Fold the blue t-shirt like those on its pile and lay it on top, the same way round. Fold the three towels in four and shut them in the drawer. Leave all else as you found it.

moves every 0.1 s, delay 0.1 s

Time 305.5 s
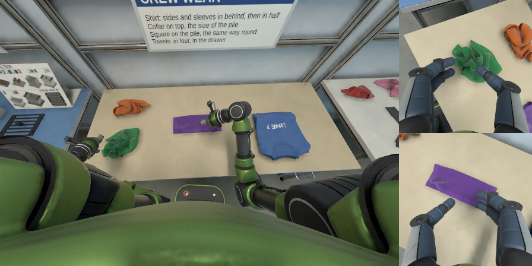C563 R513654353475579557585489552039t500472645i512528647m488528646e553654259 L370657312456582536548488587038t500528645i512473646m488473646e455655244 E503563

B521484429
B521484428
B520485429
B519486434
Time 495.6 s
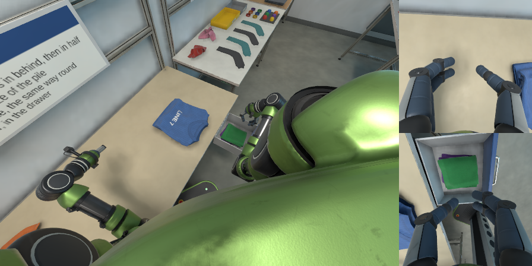C563 R577681364500600500587500451024t500478646i512520647m488520647e553654284 L376655300460579546565489575039t500528645i512472647m488472646e450655219 E474563

hold
R500496499 L500496499
hold
hold
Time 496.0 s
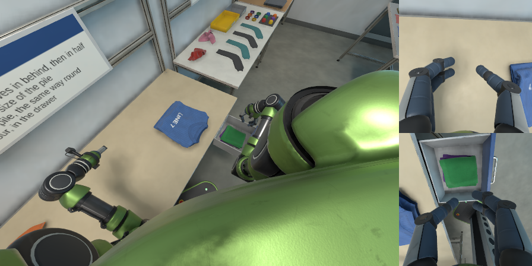C563 R577683364500600500587500451024t500478646i512520647m488520647e553654283 L376656300460579546565489576039t500528645i512472647m488472646e450655218 E474563

B500501501
B499506505
B498515512
B496525519
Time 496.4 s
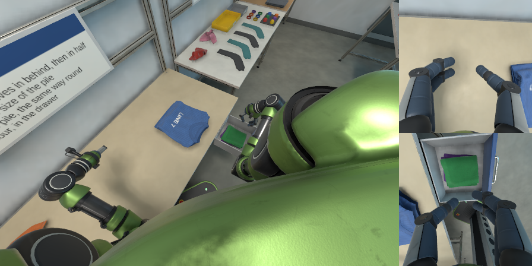C563 R576683363500600500587500451024t500478646i512520647m488520647e552654282 L376656300459579546565490576039t500528645i512472647m488472646e450655218 E474563

B495533525
B493540530
B492547536
B490553541
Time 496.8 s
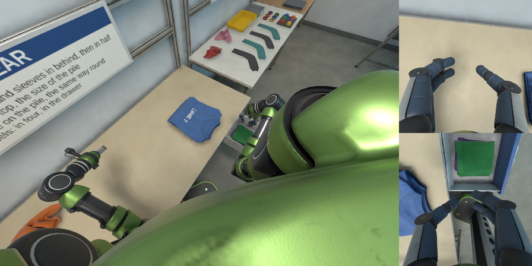C563 R576683363500600500587500451024t500478646i512520647m488520647e555654283 L376656299460579546565489576039t500528645i512472647m488472646e452655220 E474563

B489558545
B488562548
B488565551
B488567552
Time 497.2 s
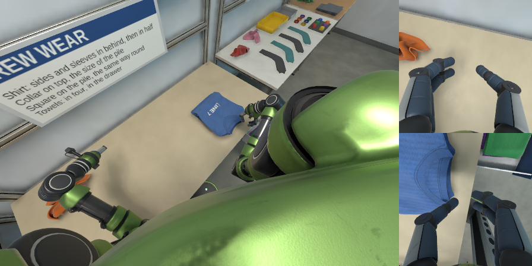C563 R576683363500600500587500451024t500478646i512520647m488520647e556654283 L376656299459579546565489576039t500528645i512472647m488472646e453655221 E474563

B487567553
B487567552
B488565551
B488562549
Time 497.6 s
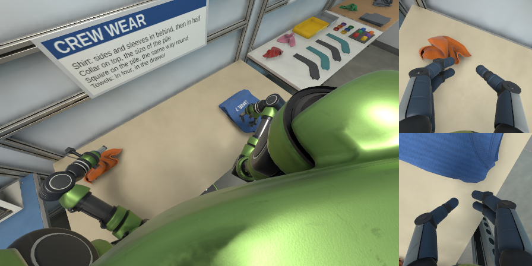C563 R577683363500600500587500451024t500478646i512520647m488520647e558654284 L377656300460579546565489575039t500528645i512472647m488472646e454655221 E474563

B489558546
B490554541
B492548537
B493541532
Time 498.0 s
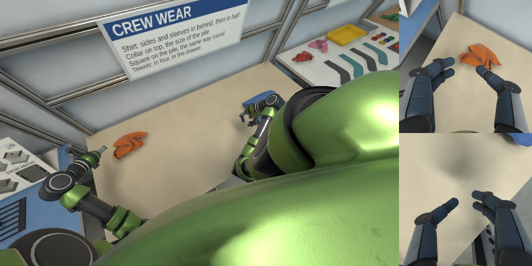C563 R577682364500600500587500451024t500478646i512520647m488520647e557654284 L377656300460579546565489575039t500528645i512472647m488472646e454655221 E474563

B495533526
B496525520
B497517513
B499508506
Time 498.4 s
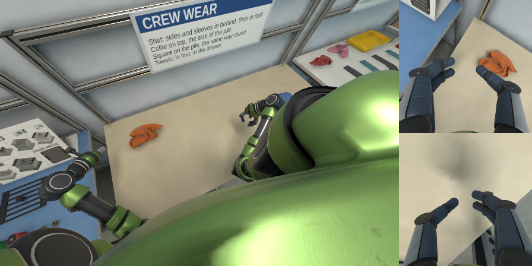C563 R577682364500600500587500451024t500478646i512520647m488520647e555654284 L377657300460579546565489575039t500528645i512472647m488472646e452655220 E474563

hold
hold
hold
hold
